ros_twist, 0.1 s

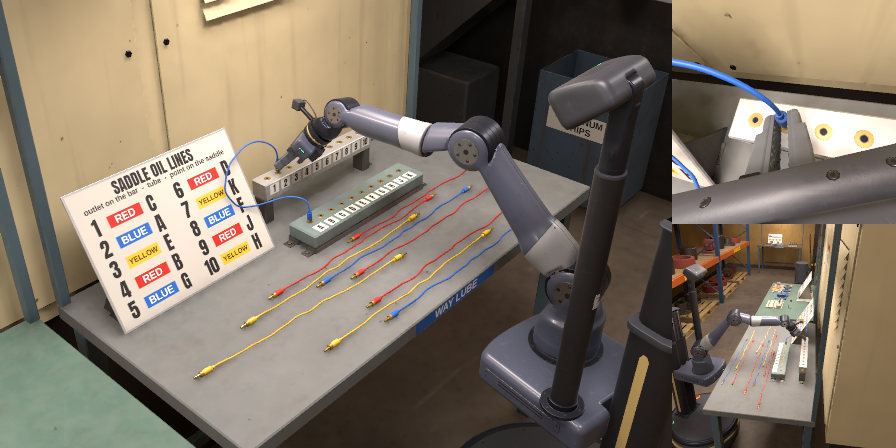R 751 300 1004, 57 42 -70, 59 -80 0, 10. Base. Camera -729 1205 1937, 68 -49 -54, -59 -81 0

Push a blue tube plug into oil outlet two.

twist: {linear: {x: 0.003, y: 0.001, z: -0.054}, angular: {x: -0.07, y: 0.08, z: -0.01}}
gripper: {position: 0.000}
cmd_vel: {linear: {x: 0.000, y: 0.000}, angular: {z: 0.00}}
